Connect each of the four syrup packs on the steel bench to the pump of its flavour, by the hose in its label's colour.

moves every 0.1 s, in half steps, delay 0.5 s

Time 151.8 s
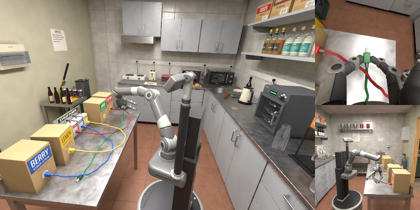C522 R415653616506585553599488508015t500478675i530626655m500516678r470621660e497586528

R485508438493444507500
R485520436497446510500
R483532436499446512500
R482546440501446512500e549500511
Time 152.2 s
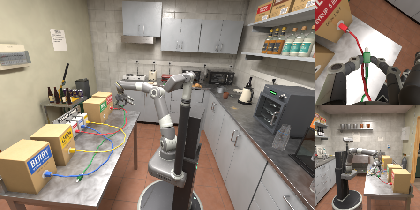C522 R411644605488589543590491543015t500478675i530626655m500516678r470621660e504582525

R476554445504448515500e545510529
R460556457506454515500
R449550470507462513500
R445536486503476508500
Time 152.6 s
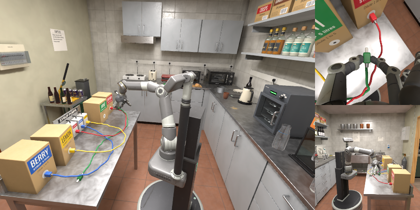C522 R406646588465589529559497580014t500478675i530626655m500516678r470621660e518577522

R450518499501488506500
R464508502
R481504504
R494500501
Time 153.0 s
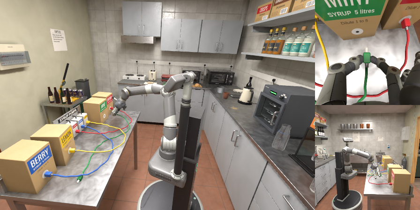C522 R400656578450585518530497596014t500478675i530626655m500516678r470621660e524579527

hold
hold
R500500500
hold
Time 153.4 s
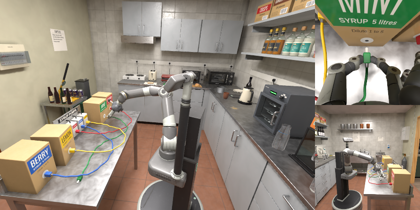C522 R390661576444582513518496598014t500478675i530626655m500516678r470621660e520584534

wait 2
R494498501
R490494503498498498500
R486496502
R483498504
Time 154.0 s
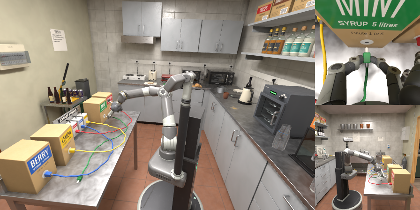C522 R389661577444582513518496598014t500478675i530626655m500516678r470621660e519585535

R482500502502500500500
R484498502
R486500500
R488500501
hold
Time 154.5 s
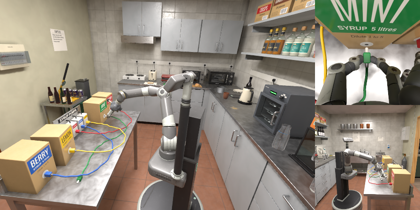C522 R387660577445582512517497598014t500478675i530626655m500516678r470621660e517586536

R494500501
hold
hold
R482502502
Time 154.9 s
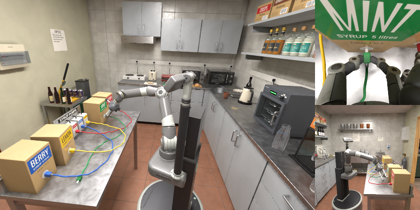C522 R383660577445582513517496598014t500478675i530626655m500516678r470621660e513587537

R467504504
R469504505
hold
R484506502
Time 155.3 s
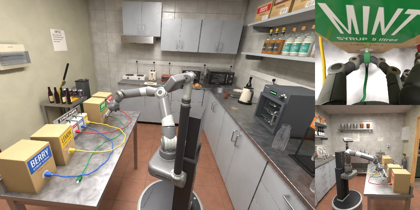C522 R383660578445582513517496598014t500478675i530626655m500516678r470621660e513587537

R486506500
hold
hold
hold
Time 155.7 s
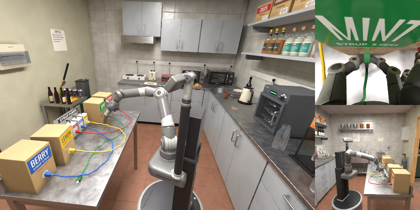C522 R380660578445583513517496598014t500478675i530626655m500516678r470621660e510589538

hold
R494504501
R498502500
R502502500
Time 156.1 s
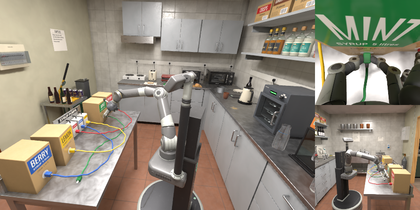C522 R379660578445582513517496598014t500479675i530626655m500516678r470621660e509589538

R506500499
R508500499e510502505
R508500499
R508500499
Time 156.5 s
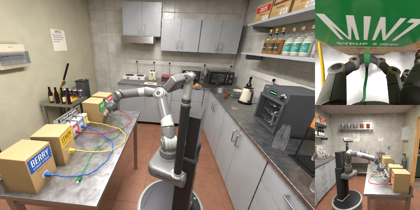C522 R378660578445582513517496598014t500478675i530626655m500516678r470621660e509589538

hold
hold
hold
hold
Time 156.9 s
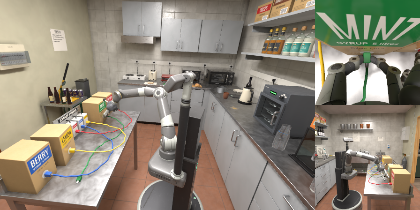C522 R379660578444582513517496598014t500478675i530626655m500516678r470621660e510589538

hold
hold
R502500500t500518493m500472487r500503497
R500500500t500499500m500499500r500501500
Rt500499500m500501500
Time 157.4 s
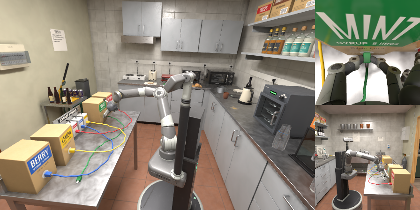C522 R379660578444582513517496598014t500478675i530626655m500516678r470621660e510589538

R498500502t500498500m500502500r500501499
Rt500497500m500503500r500499501
R502498498t500492500m500510500r500501500
R517484496t500489500i500499501m500511500r500502498
R533466496500498500500t500493500r500503497
R550450487504488496500t500498500i500499502
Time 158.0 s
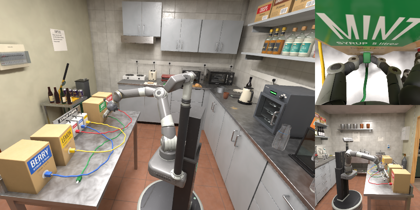C522 R379660578445582513517496598019t500476676i530626655m500518679r470621661e510589538

R559444472511474491500t500501500r500505496
R562454450515462488500
R557470434520452486500e547480475
R546484427520448484500r500501499e538488482
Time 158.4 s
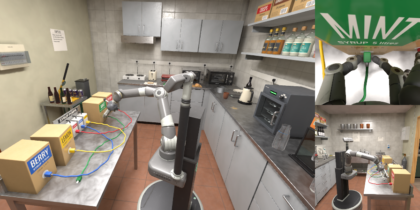C522 R380659578445582513517496598033t500470676i530626655m500526679r470621660e512588537

R538492426518446484500e527492489
R530496427518446486500e519496494
R526498430518446486500
R521500434515444488500
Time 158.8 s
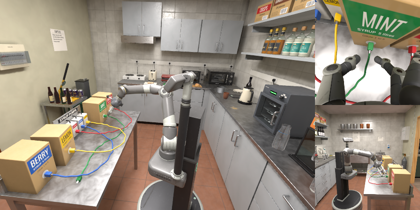C522 R393648571447584510499488599039t500467676i530624657m500530679r470623658e522582531

R519500436515444488500
R517500437513444489500
R513500437513444491500
R511502439513444491500e494512521
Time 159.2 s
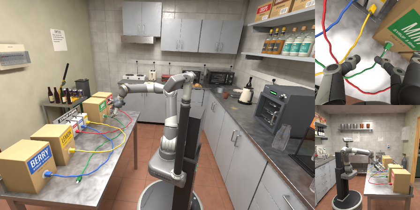C522 R402646555453588504460475588039t500468676i530623658m500530679r470625657e529580527

R511502439511444493500e491512523
R508502441511444495500e488512519
R508500443511444495500
R506500442508444497500
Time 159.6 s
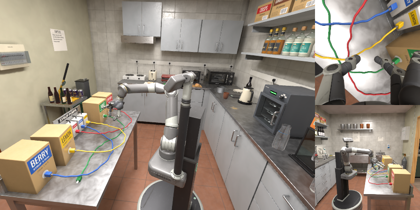C522 R406646541461592497425470559039t500468676i530623658m500530679r470625657e531580528

R506500444508442499500
R506502444508442499500
R504502444506444501500
R502500444506444501500
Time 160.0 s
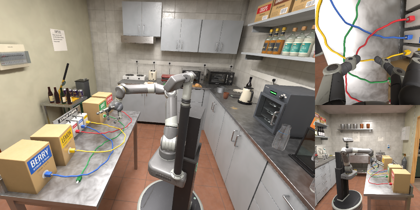C522 R409646527468594490407470519039t500468676i530623658m500530679r470625657e530582532

R504500444504444502500
R502500444504444504500
R502500446501442506500e467522523
R500498446501442506500e465522522
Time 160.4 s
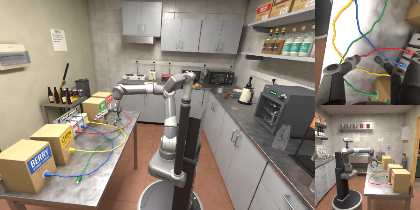C522 R410646514475595484408471474039t500468676i530623658m500530679r470625657e526585535

R498498445501444508500e464520518
R498498443499444508500
R498500445499444508500
R496500445497444512500
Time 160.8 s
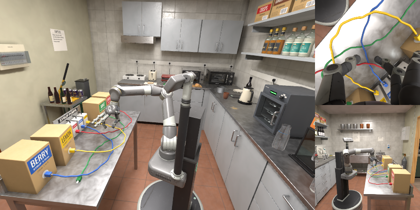C522 R411646500481596478432471432039t500468676i530623658m500530679r470625657e519589540

R498498443495444511500
R498498443495446511500
R494498441495446513500
R494498441492446515500e451534511
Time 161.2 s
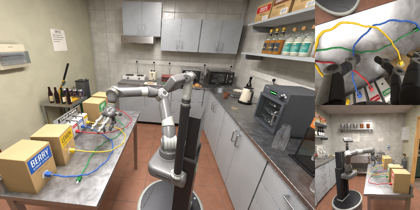C522 R411646489486595472465469412039t500468676i530623658m500530679r470625657e513592543

R492498443490446515500
R490498441490446517500
R491498437490446519500
R491498437488448519500
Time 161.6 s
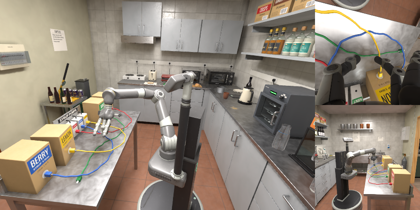C522 R411646475493593464513465407039t500468676i530623658m500530679r470625657e501598545

R489500436488448519500
R487502432488448521500
R484502428485450523500e437540483
R480504425483450522500e434542477
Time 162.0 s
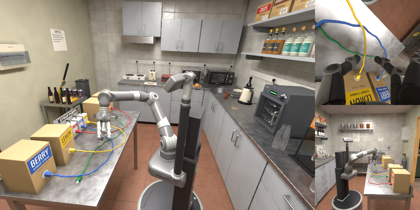C522 R409645463498590457550464421039t500468676i530623658m500530679r470625657e492604545

R478508423483450524500e433540469
R474518423485454525500e435542467
R471530430485460523500
R471542453488468517500
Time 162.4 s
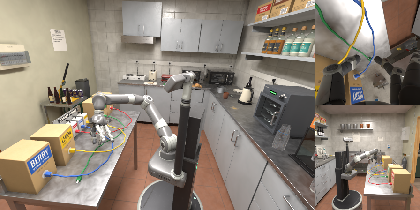C522 R406645446505586448585469456039t500468676i530623658m500530679r470625657e476612542

R477548475491478513500
R483540490495488510500
R490526499
R496512502
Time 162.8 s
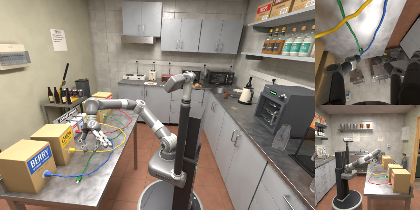C522 R402647431510581442598481490039t500468676i530623658m500530679r470624657e464619536

hold
hold
hold
hold
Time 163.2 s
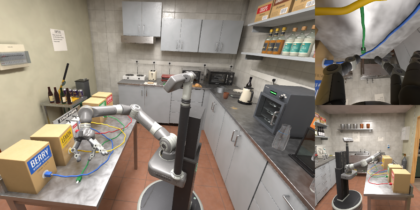C522 R397657424513578439599491510039t500468676i530623658m500530679r470624657e457627532

R499512492
R496526481500502498500
R495544475e486528496
R499554472
R500552464
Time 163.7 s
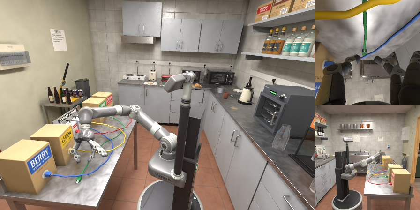C522 R396658424513578439599492509039t500468676i530623658m500530679r470625657e457628533

R503540454
R503524452
R503510458
R501506468
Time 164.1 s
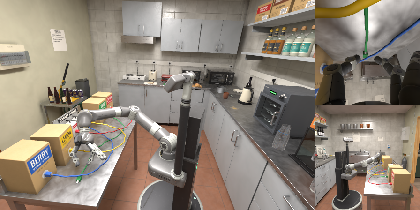C522 R395664421513578439599491509039t500468676i530623658m500530679r470624657e454631531

R503506476
R501506488m500499499
Rt500498501
R500506498
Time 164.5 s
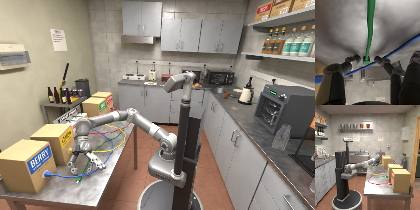C522 R396672411513578439599491509039t500468676i530623658m500530679r470624657e450634527

hold
Rt500497502m500499500
hold
Rt500502501m500496500
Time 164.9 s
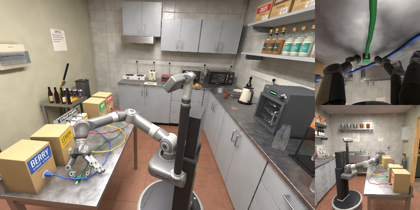C522 R396673406512578439599491508038t500469675i530623658m500530678r470624657e449634524

Rt500511500m500488500
R500506500500500498500t500512500
Rt500512500m500488500
Rt500505499i500501499m500493498r500499501
Rt500519492i500498502m500471487r500496503
Rt500533483i500495504m500453471r500493506
Rt500538478i500492507m500446463r500493506
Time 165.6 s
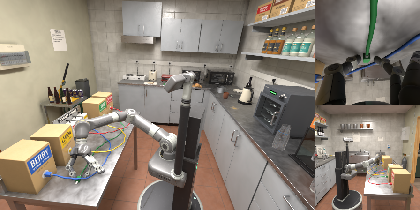C522 R396672406512578439599492508032t500471676i530623658m500526678r470624657e449634525

R502504500i500491507r500492506
Ri500493505r500492506
Rt500536480i500495504r500492506
Ri500495503r500492505
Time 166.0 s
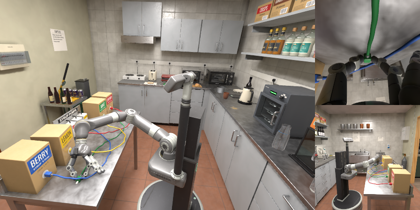C522 R396673406512578439599492508017t500479676i530623659m500519678r470623658e449634525

Rr500492505
Ri500508494r500509493
Ri500509494r500518486
Rr500518486
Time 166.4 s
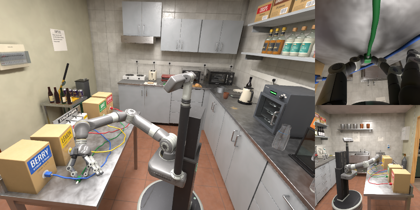C522 R396673406512578439599491508014t500481675i530612667m500518678r470614666e449634524

Ri500508494r500511491
Ri500509493
Ri500509492
Ri500509492
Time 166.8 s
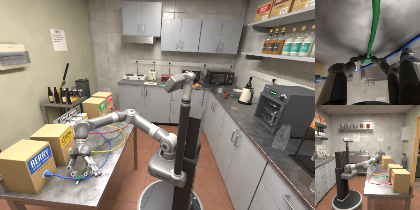C522 R396673406512578439599491508014t500481675i530605672m500518678r470607670e449634524

hold
hold
hold
R500498520
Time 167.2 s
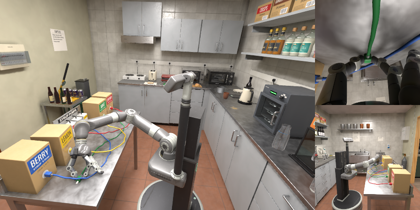C522 R396673406512578439599491508014t500481675i530617664m500518678r470626656e449634524

R499492544e515506528
R496484570
R499480582500506498500
R510474574500526496500
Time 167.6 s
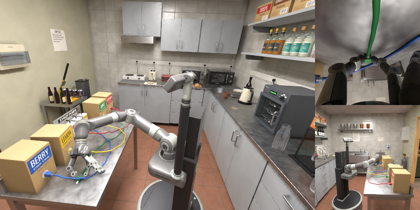C522 R396673406512578439599491508014t500481675i530624658m500518678r470626656e449634524

R526468555499544494500
R540464539497552492500e573478568
R549460527495554489500e578476563
R556458522491554489500
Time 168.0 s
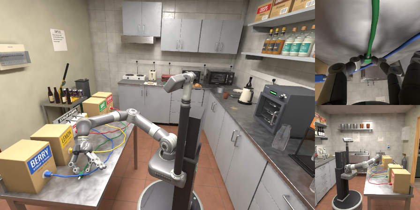C522 R395671417512578439599491508014t500481675i530624657m500518678r470626656e454634533

R558456518487552491500
R560454519483552490500
R558454520479550490500
R557452528477548489500
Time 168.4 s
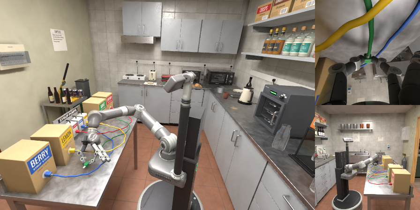C522 R400665428497577437597487479014t500481675i530624657m500518678r470626656e466630545

R550454538475548489500e603496537
R532462556471546489500e601516537
R508474571467544488500
R479492580465540488500
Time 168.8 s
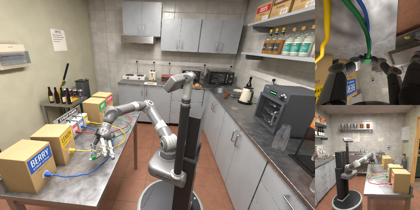C522 R412655432476572435579477444014t500481675i530624657m500518678r470626656e486623556

R457510582463538490500
R441526580461538490500
R431534579461536490500
R422542574463532490500
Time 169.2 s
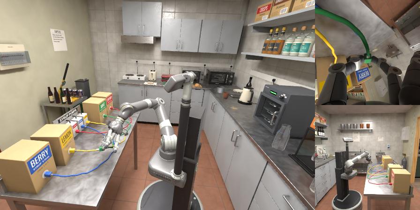C522 R422645441456562435552459425014t500481675i530624657m500518678r470626656e509622564

R416548571463528492500
R412548567466522494500e479552512
R407548560472518497500e461556510
R400546551478514498500e445554506
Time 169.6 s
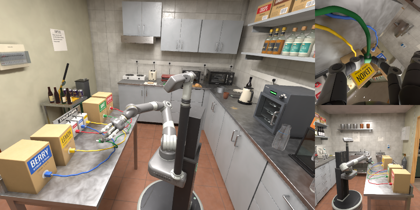C522 R412647461439545435522431431014t500481675i530624657m500518678r470626656e527634571

R397540541484510498500e434550501
R398526527492506499500e420536491
R406512514e423522488
R423506506e431514484
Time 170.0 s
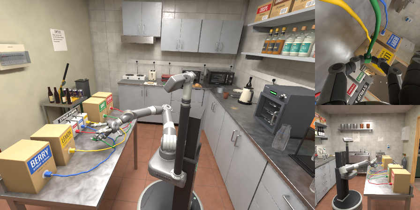C522 R396655474430533437506415448014t500481675i530624657m500518678r470626656e525642573

R441504504
R462500502
R480500500
R492500499500502500500
